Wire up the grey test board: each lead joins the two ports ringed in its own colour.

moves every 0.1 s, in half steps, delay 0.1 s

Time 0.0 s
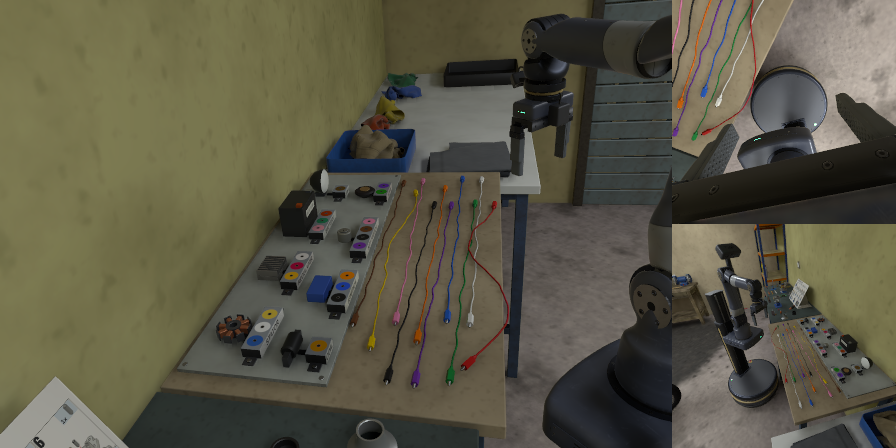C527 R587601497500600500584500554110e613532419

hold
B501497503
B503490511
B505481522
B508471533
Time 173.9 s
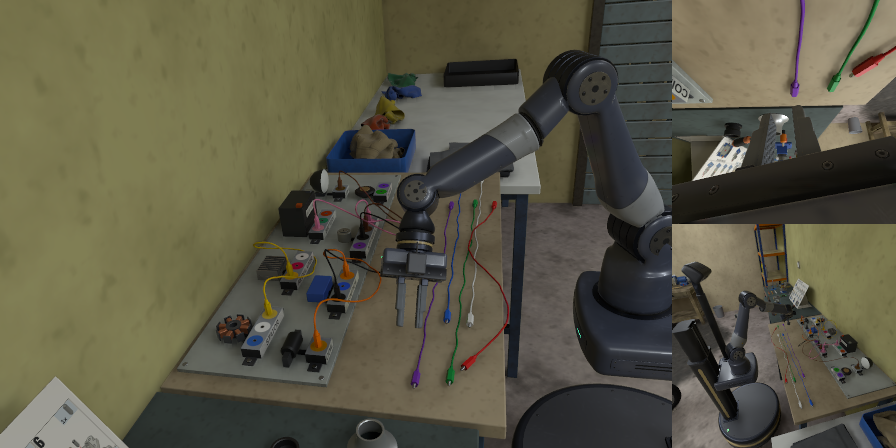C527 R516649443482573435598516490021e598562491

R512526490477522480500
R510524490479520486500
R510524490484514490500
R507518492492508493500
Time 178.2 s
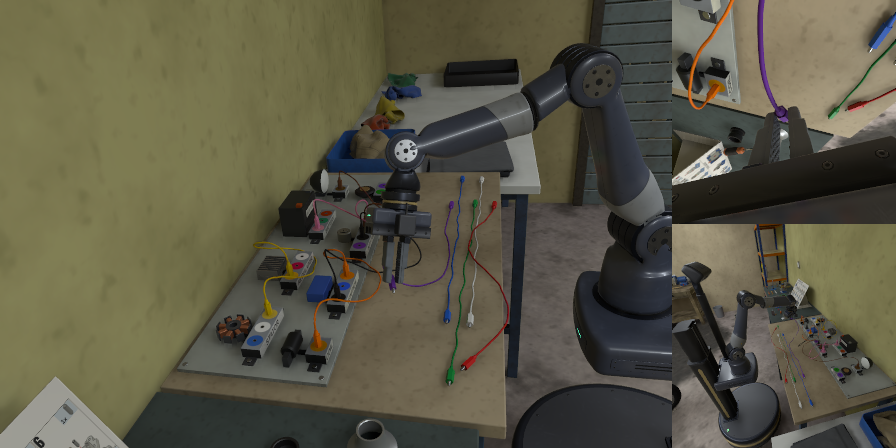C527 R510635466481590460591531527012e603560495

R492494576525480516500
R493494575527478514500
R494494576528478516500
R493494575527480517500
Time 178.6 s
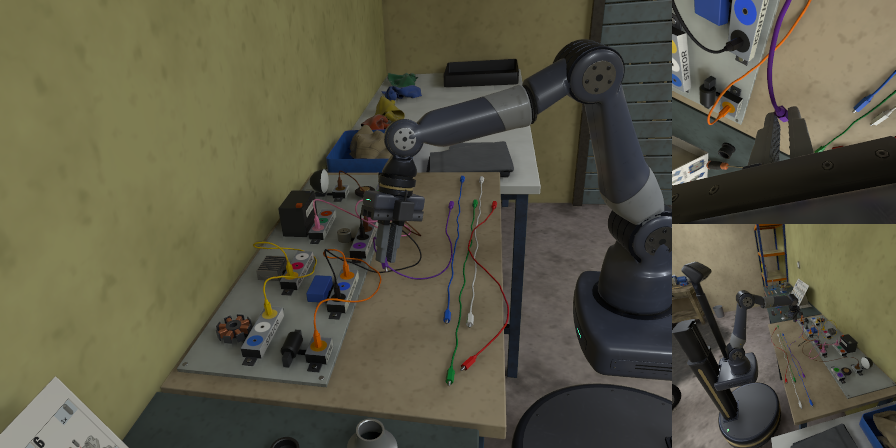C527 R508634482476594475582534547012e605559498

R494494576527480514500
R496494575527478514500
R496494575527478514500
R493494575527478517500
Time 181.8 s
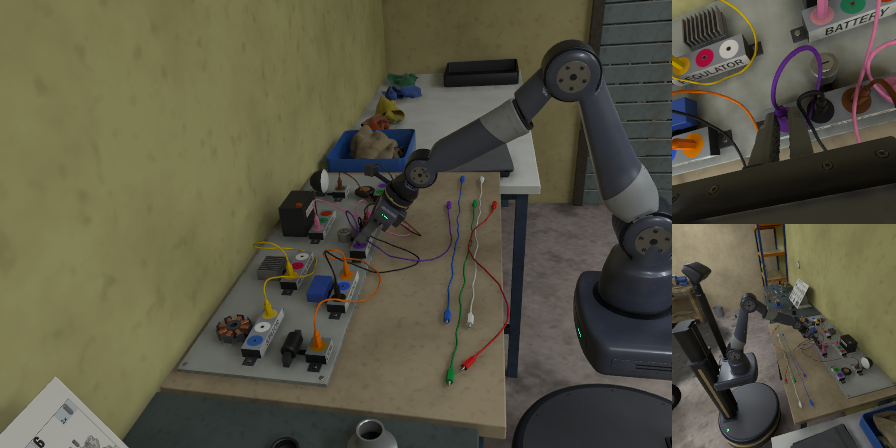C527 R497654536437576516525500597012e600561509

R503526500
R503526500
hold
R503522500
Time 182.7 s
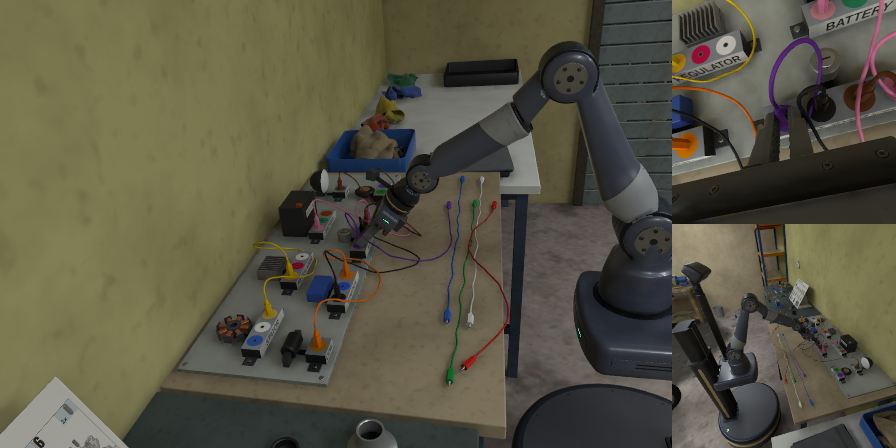C527 R497656536437576516525500597012e600562509

hold
hold
R503498500
hold
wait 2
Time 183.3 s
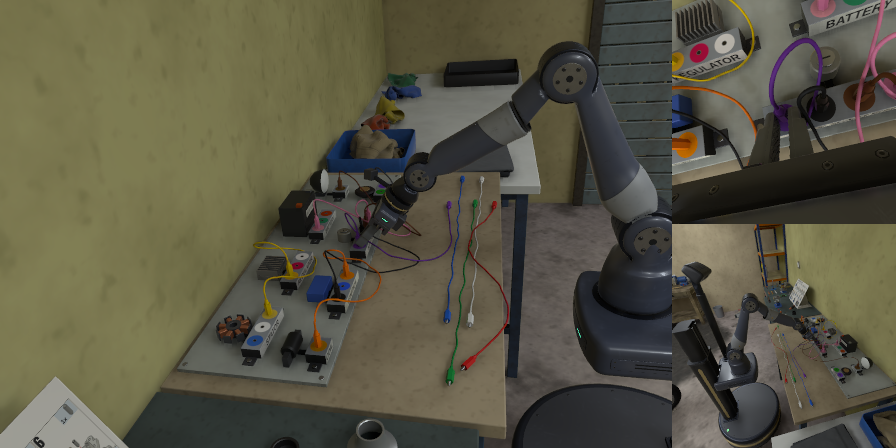C527 R497656536438577516525500597012e600562509

R503498500500500500510
R503498500500500500509
hold
hold
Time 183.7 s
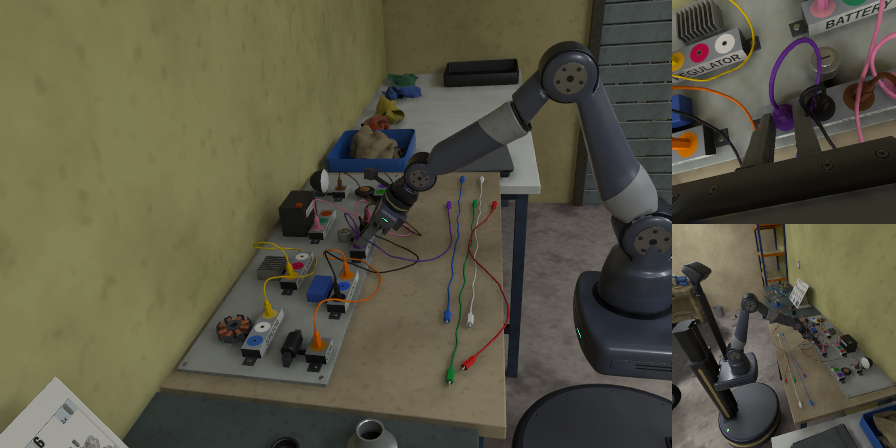C527 R497656536438577516525500597021e600561509

R504494499
R513482497
R523470497500498500500
R532462495503494495500
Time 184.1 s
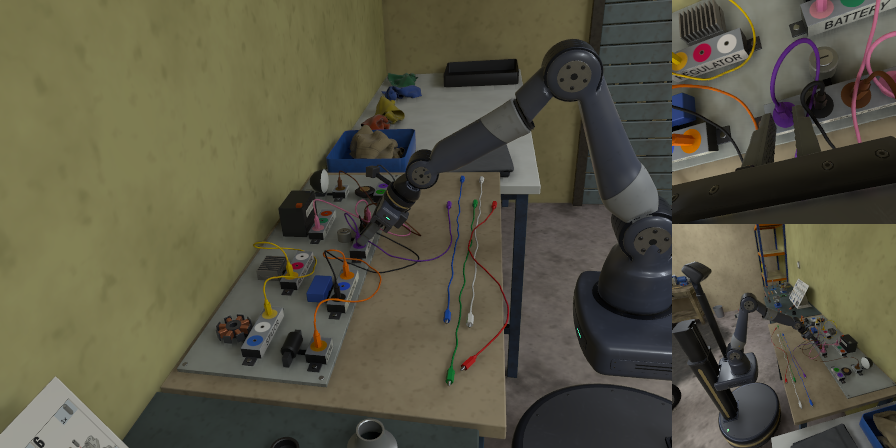C527 R500652535438577516524500597021e604560508

R536460497507490487500
R537458501512484480500
R539460507514480476500
R539462510516478475500
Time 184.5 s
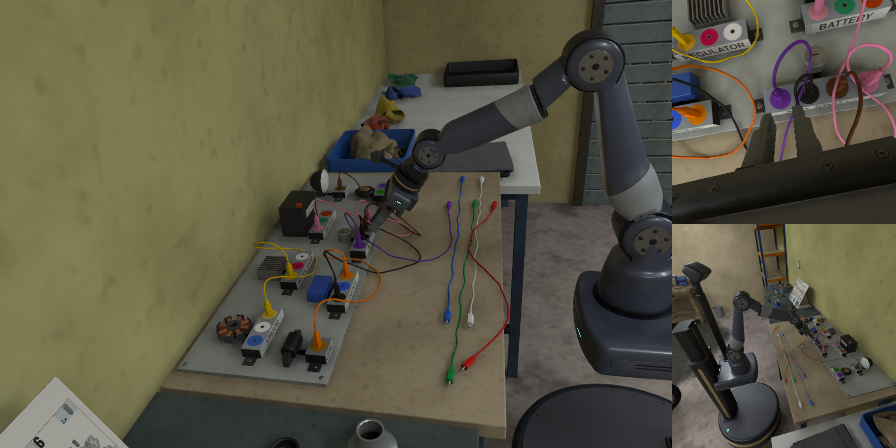C527 R508644535447583516513490599021e611556507

R541464516517478473500
R540470522516478475500
R541474529514478473500
R541480532516478475500
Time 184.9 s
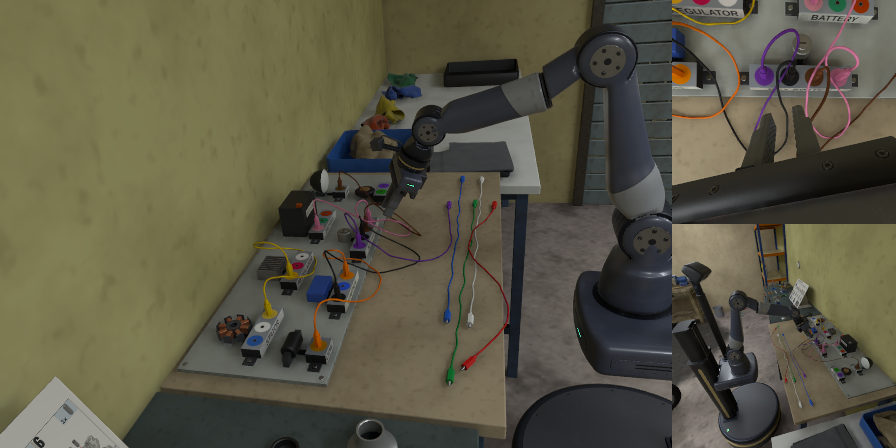C527 R516637540461590518493477597021e615555506

R542484533517478473500
R543488535517478473500
R543492535517478473500
R543496535517478473500
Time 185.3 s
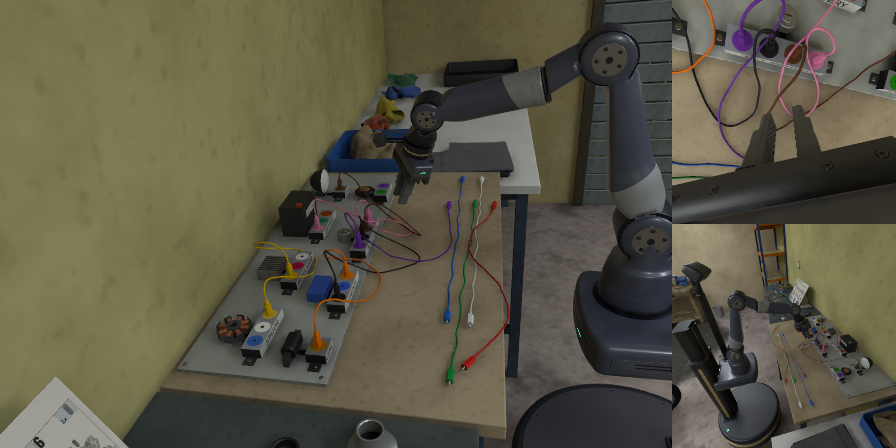C527 R525634547475594525471469591021e616555507

R543498535516480472500
R540500534516480475500
R540502534516478475500
R543502535517478473500
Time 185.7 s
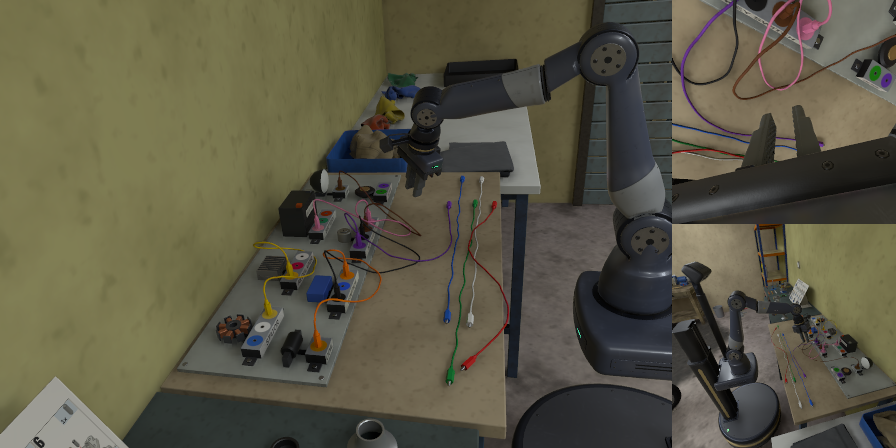C527 R534634555489594533450466580021e616555508

R542504533517478473500
R542504533517478473500
R539506533516478475500
R539510533516478475500
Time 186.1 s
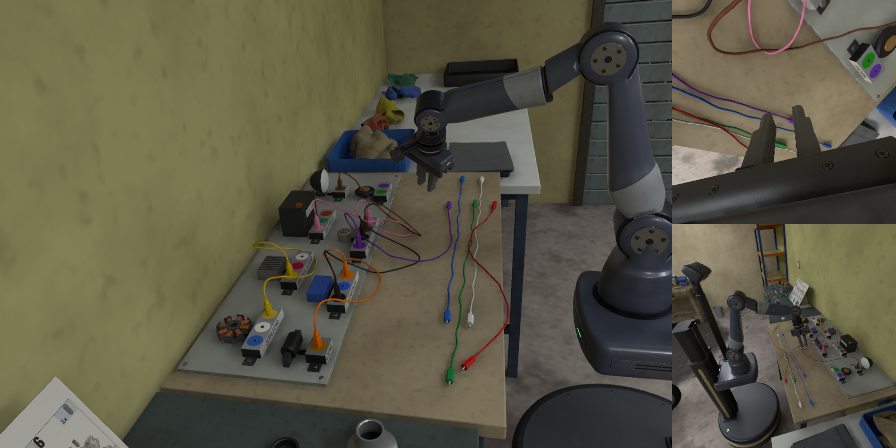C527 R543635562501590544431469566021e617555508

R536516532516480475500
R533520532517480473500
R531524532517478473500
R529528530517478473500
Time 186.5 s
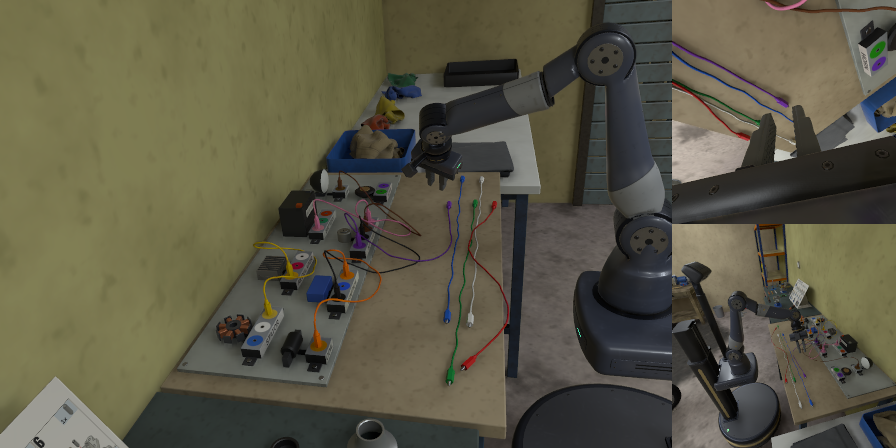C527 R550640569510583555417477550021e615555509

R525532528516478475500
R521536527516478475500
R520538525516478475500
R519540523516478475500
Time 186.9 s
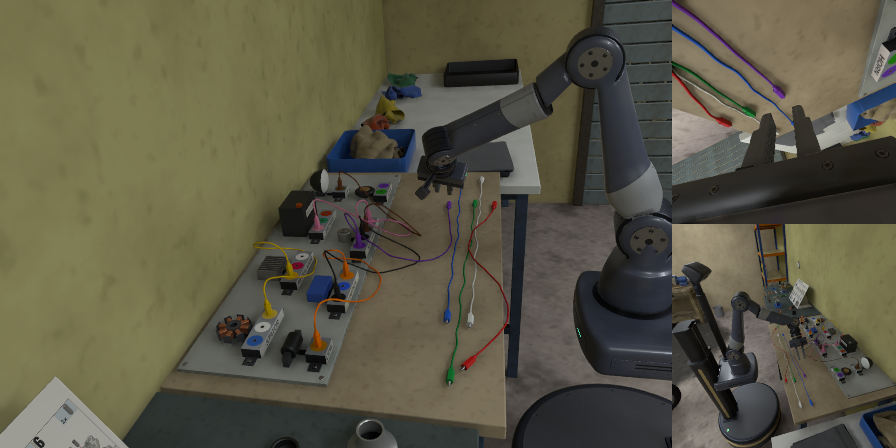C527 R555648575515573567406489533021e611557510

R515538522515480478500
R513532520512486483500
R511524514507492489500
R508512507
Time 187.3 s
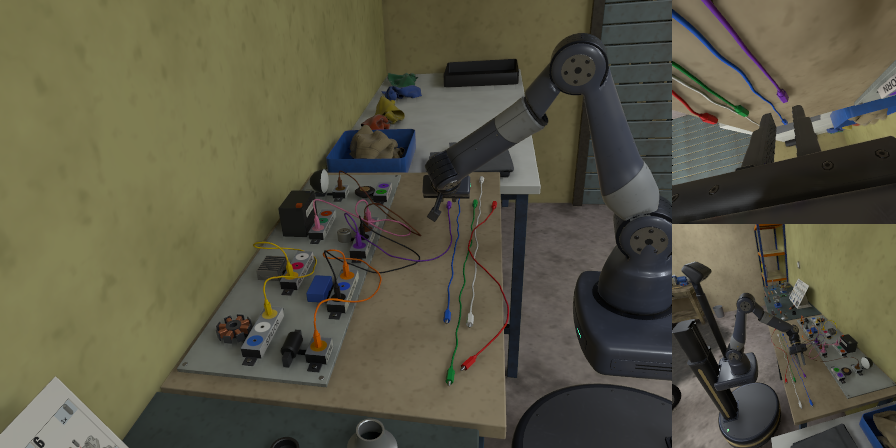C527 R557655579516564575402500522021e605560513

hold
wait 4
R500500500
hold
hold
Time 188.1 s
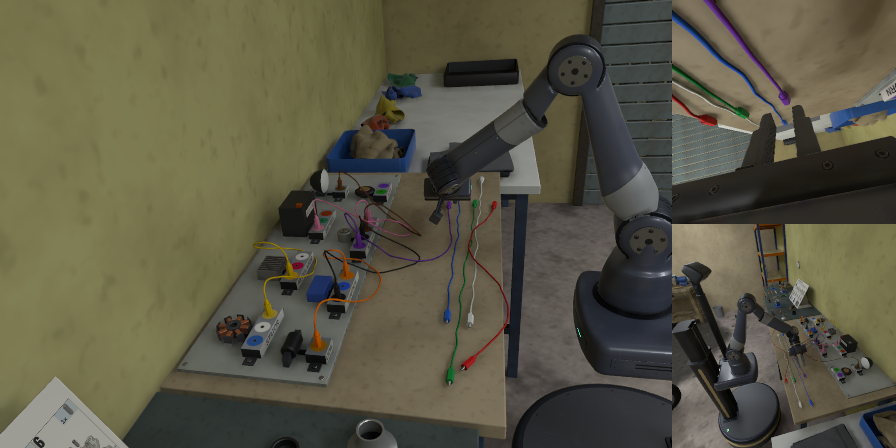C527 R558655580516564575402500521021e605560513

R503504510
R506508523
R508510529
R509512531500502500500
R507516531
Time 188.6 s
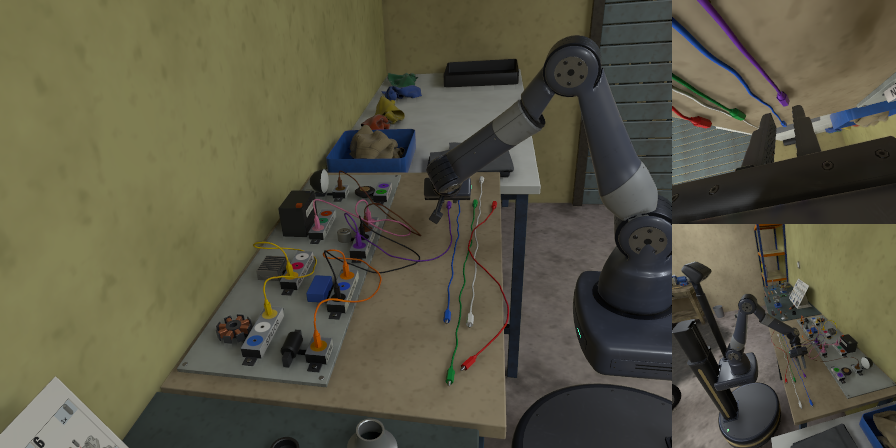C527 R559657584517564575402500522021e604561516

R507520528
R505522519
R504520512
R502514506
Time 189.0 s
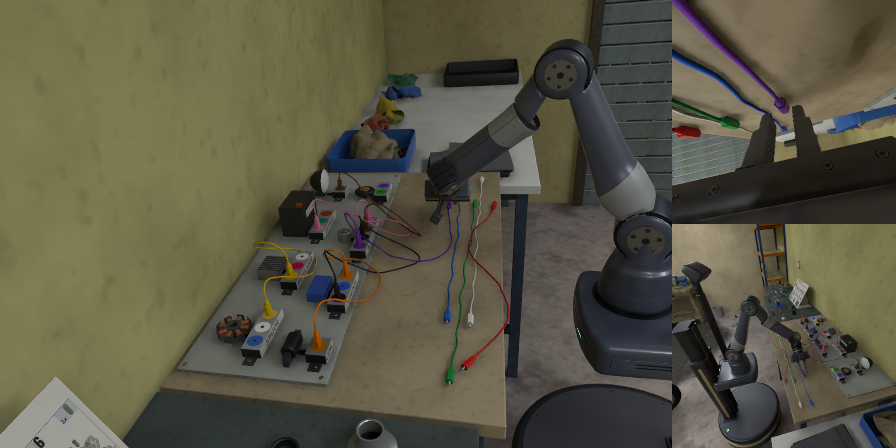C527 R560662589517564575402500522021e601563519

R501506502
hold
R500498500500500500479
hold
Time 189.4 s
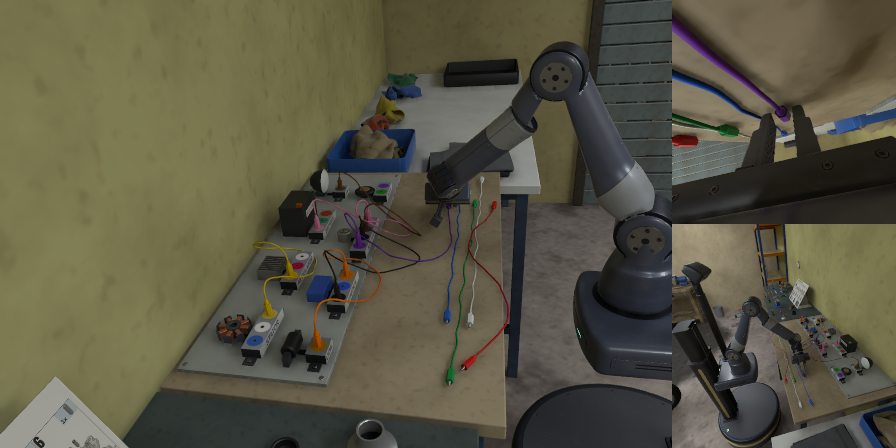C527 R560663590517564575402500522021e600564520

hold
hold
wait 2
R500486500498502501500
R498474501498502504500
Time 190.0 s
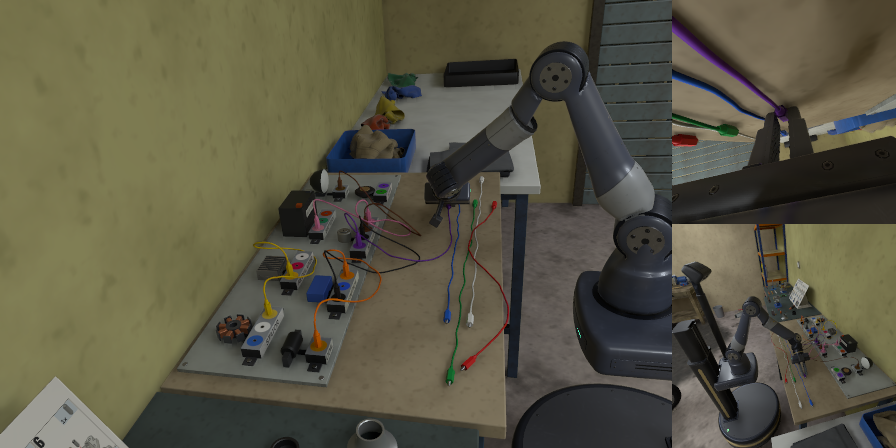C527 R560663590517564575403500522012e601563519

R495464504496508511500
R494462505493514516500
R492460506489520522500
R492462506489522524500
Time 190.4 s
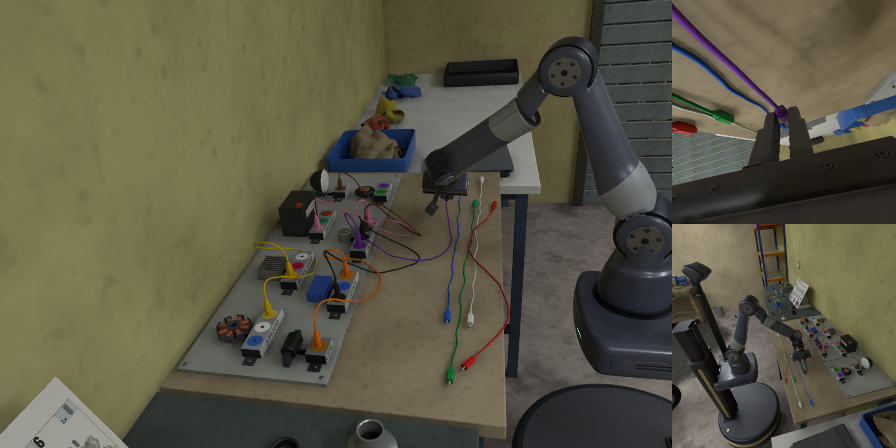C527 R558656591517568571404494528012e605561518

R491460507488524527500
R489460509488524527500
R485462510488524527500
R482464512487522526500
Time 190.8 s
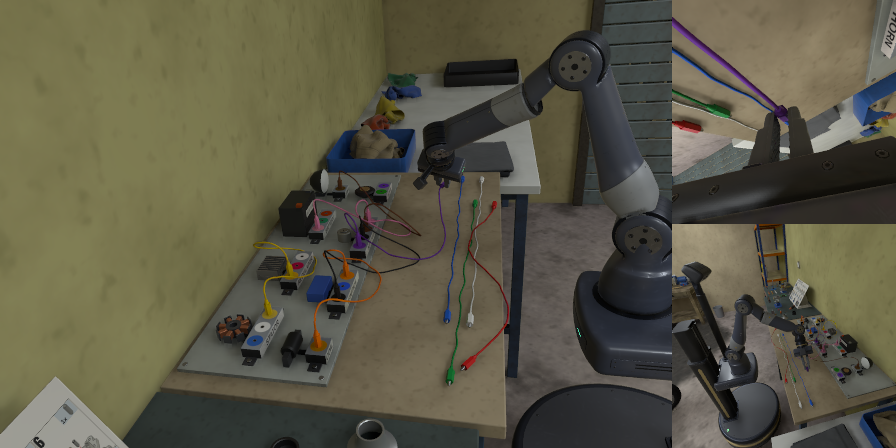C527 R556647592514578561415477548012e610559518

R481466515487522526500
R478468515488524527500
R477474516488524527500
R474476518488522527500
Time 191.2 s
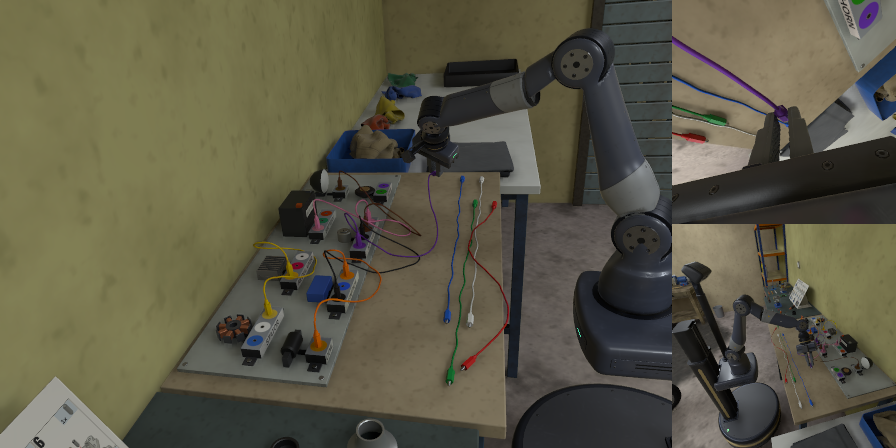C527 R552640595508585552428468562012e611559520

R472480520488522527500
R472482520488524527500
R472484520487524526500
R471488521487522526500
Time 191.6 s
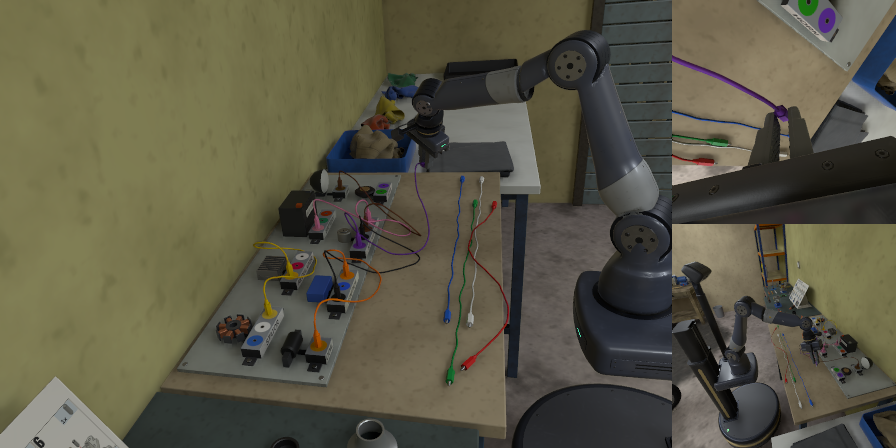C527 R545636600498590543451462578012e609561524

R471492521488522527500
R471492521488522527500
R471492521488524527500
R472494522488524527500
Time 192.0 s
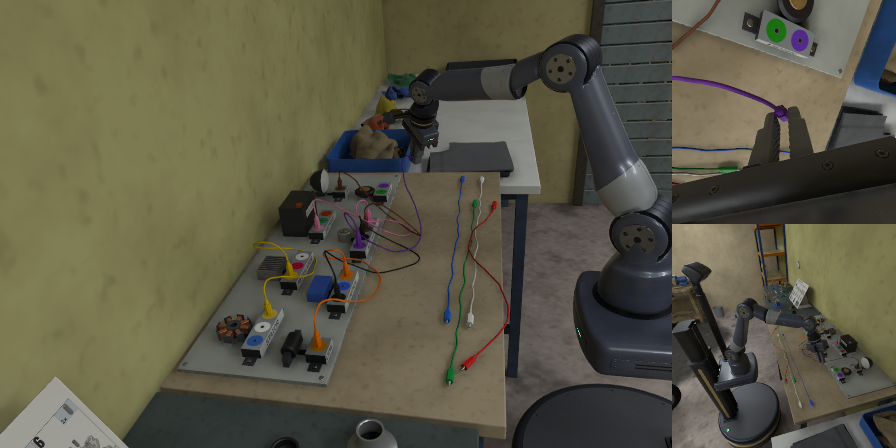C527 R538634604486593535473462588012e608563529

R472498520488522527500
R473498521488524527500
R472500520488524527500
R472504520488522527500
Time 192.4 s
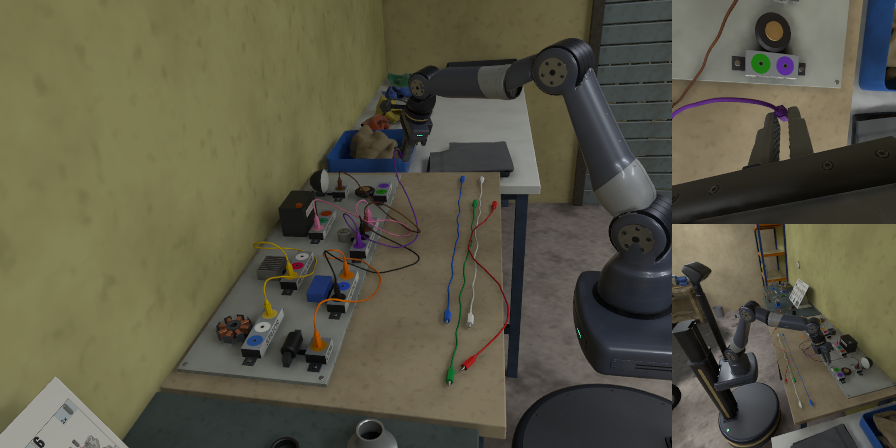C527 R531633609473591531497467594012e606566533

R475508520488522527500
R477512519488524527500
R478516517488524527500
R481518515488522527500
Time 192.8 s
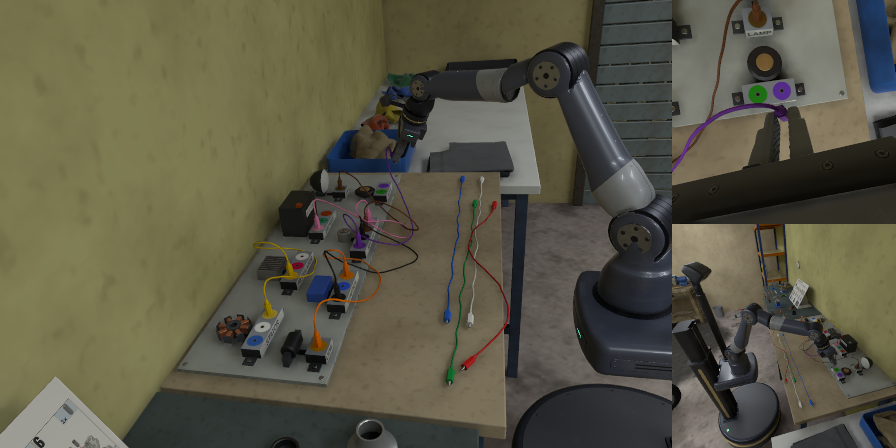C527 R525636613461587528519478596012e605568537

R483524514487522528500
R484526512488522527500
R489528512489522524500
R489530509490520523500
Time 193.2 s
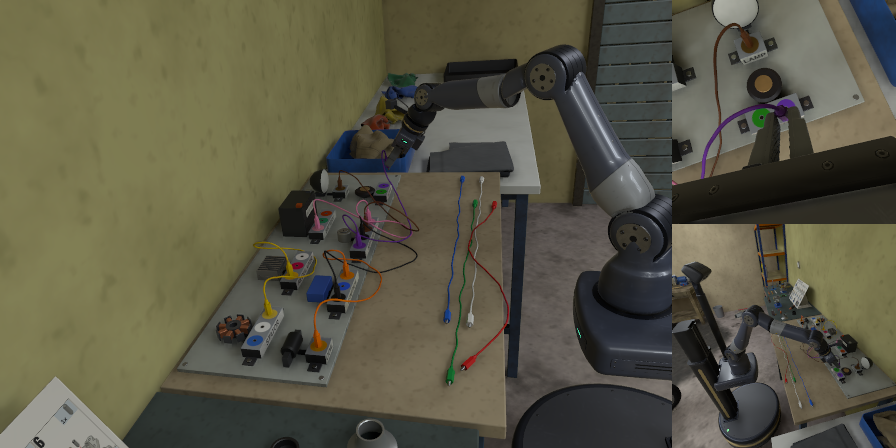C527 R521641616448581528538492592012e605569540

R492530506494514515500
R494526502496506508500
R496514501
R500504500500500500500
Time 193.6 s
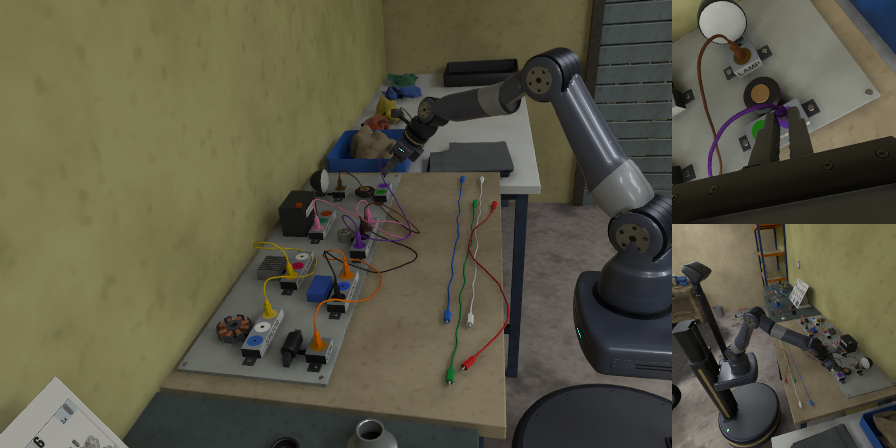C527 R520648618443577529546501589012e604571542

hold
hold
hold
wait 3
R499508498
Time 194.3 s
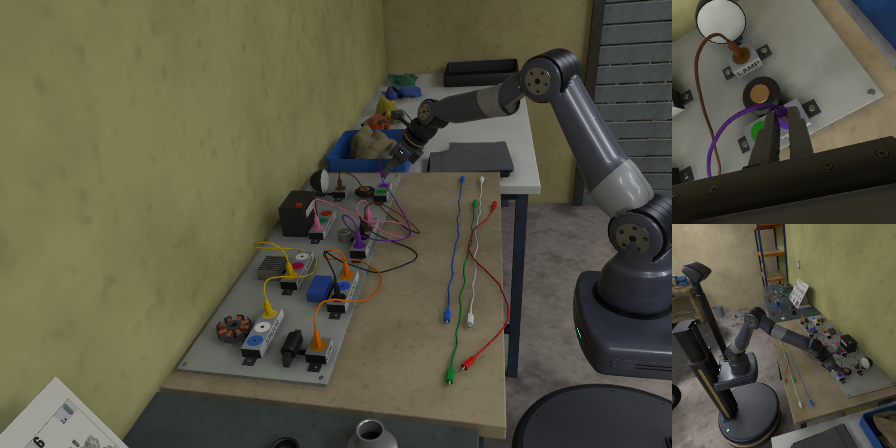C527 R519648618443577529546500589012e604571542

R494518499
R496520501
R498514501
R500510500
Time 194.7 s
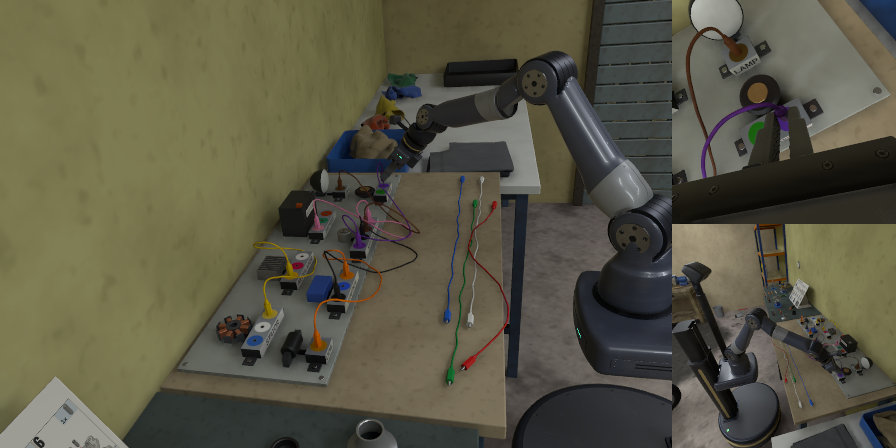C527 R518652618443577529546500589012e603573543

R500508500
R500506500
R500508500
R500512500
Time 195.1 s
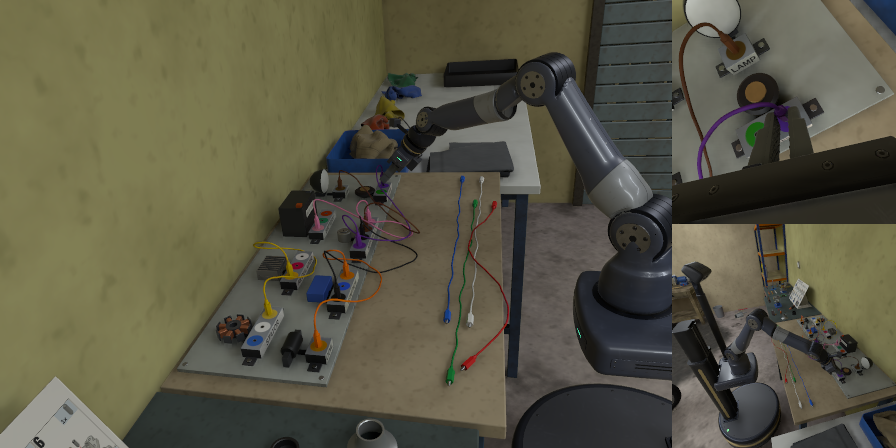C527 R518653618443577530546500589012e602573543

R500518500
R502522499
R502522499
R503526498
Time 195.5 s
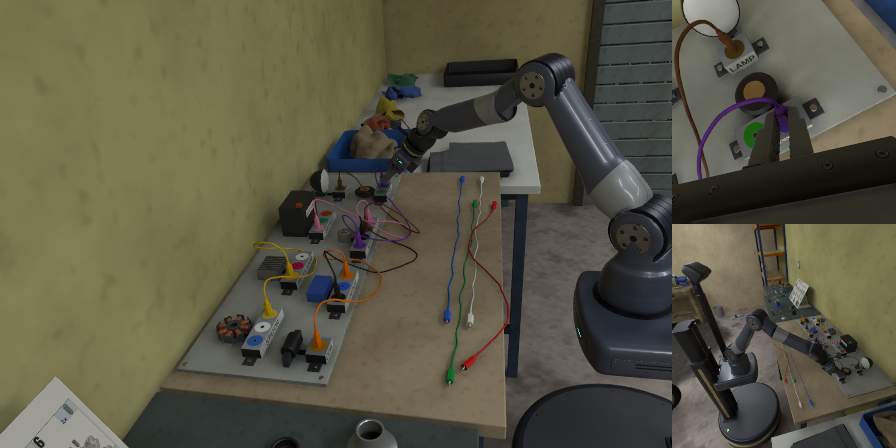C527 R518654618442576530546500589012e602573544

R503530498
R502530499
R502520499
hold
hold
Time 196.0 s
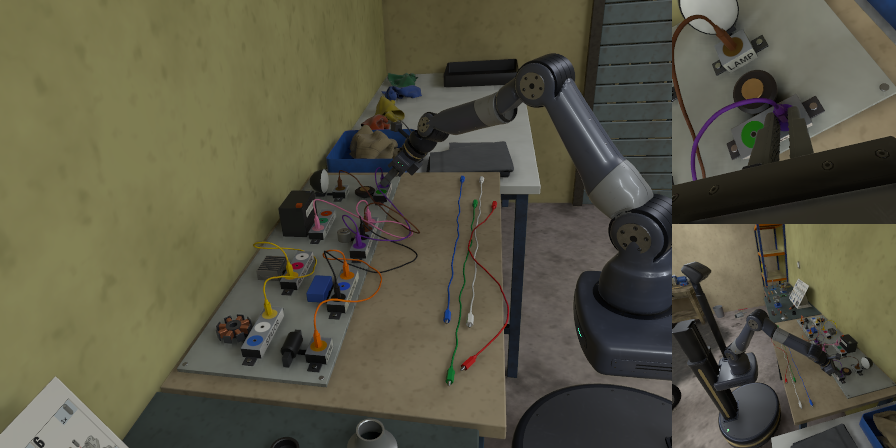C527 R518656618442575530546500589012e602574544

R502508499
R502498499
R502494499
hold
hold
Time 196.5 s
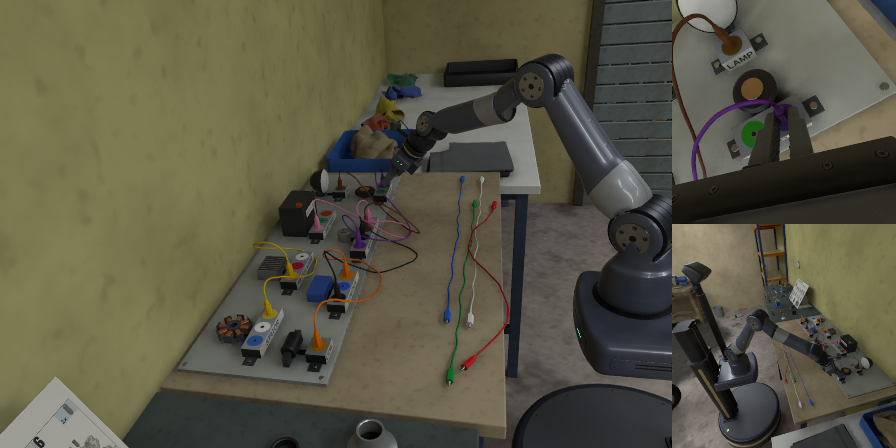C527 R518656618443577529546500589012e602574544

R502494499498500501510
R502494499498500501509
hold
hold
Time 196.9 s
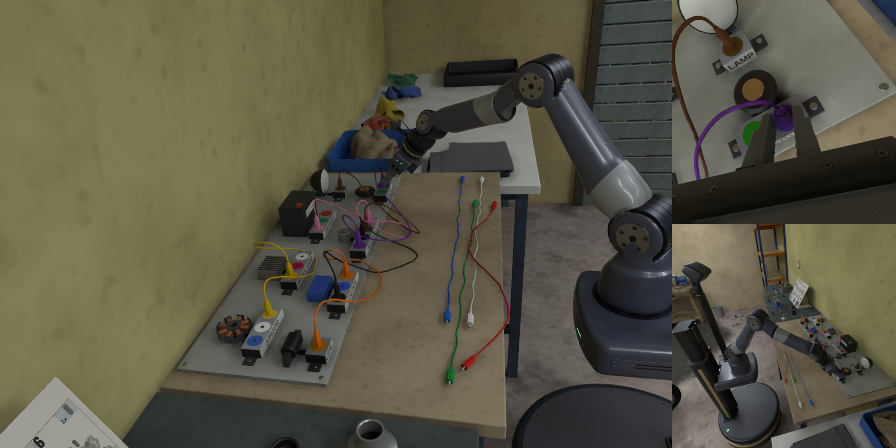C527 R518655618443577529546501589021e602574544

R505494496
R512484493
R519476492503498498500
R525470490505494493500
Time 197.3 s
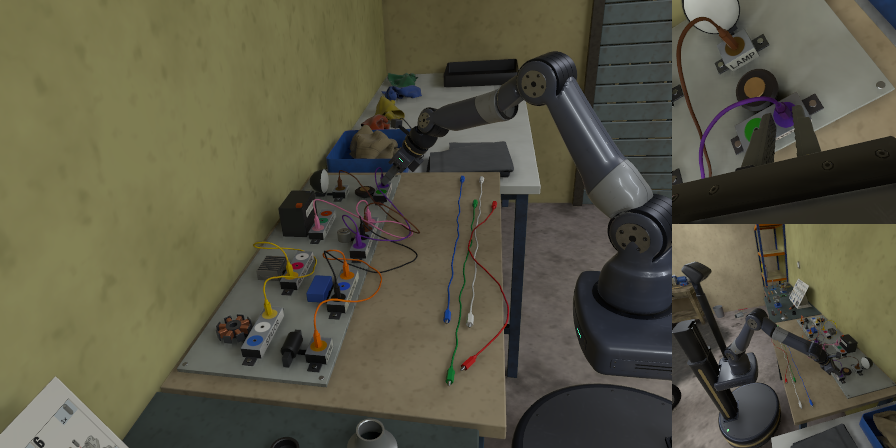C527 R520652617443577529546500589021e604572542

R525468490506488488500
R525468490508482481500
R527470492511478476500
R529470492512478473500
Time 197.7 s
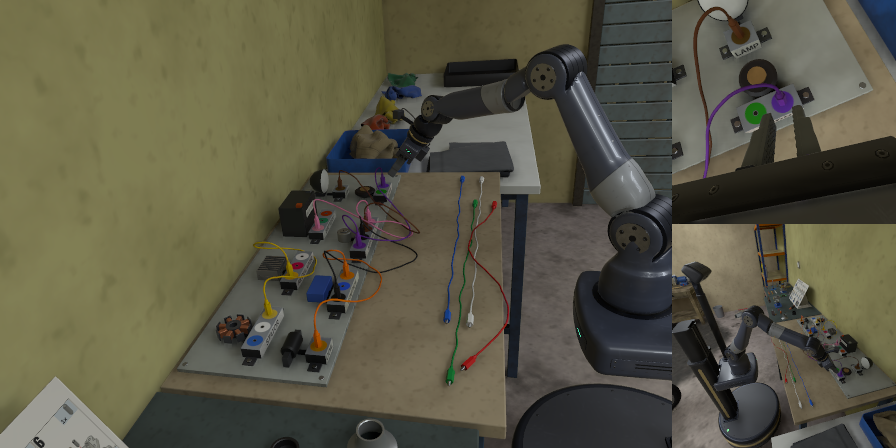C527 R526646615450582527534489594021e607568539

R529470492513478472500
R531472493512476473500
R532472495512476473500
R534472498512476473500
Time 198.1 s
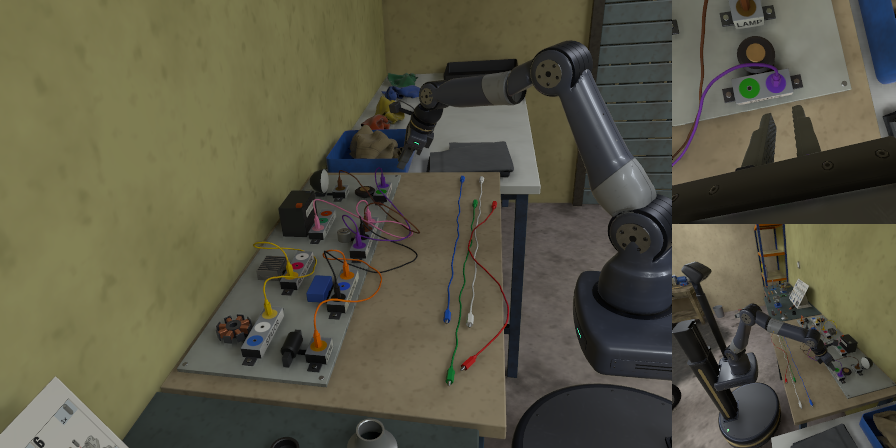C527 R533640614463589528513475596021e608566536

R533478497513478474500
R536482500513478474500
R538486500512476473500
R541490500513476472500
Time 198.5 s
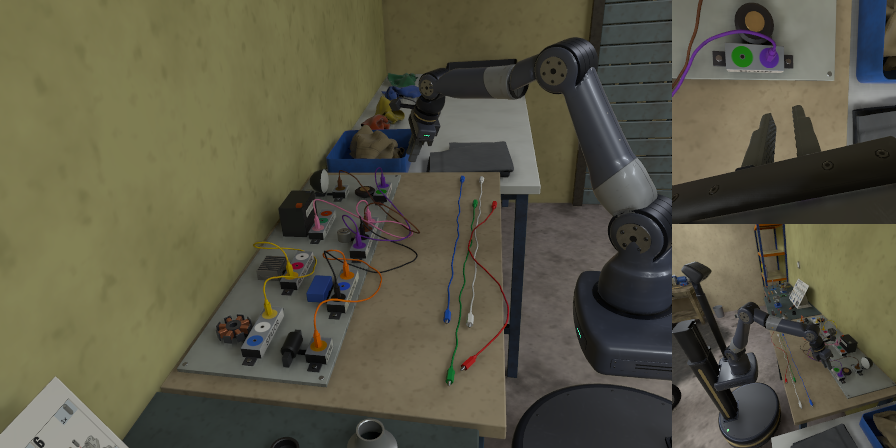C527 R540636614476592531490466594021e609565534

R540496499513478474500
R540498499512478473500
R538500500512478473500
R538504500513476472500
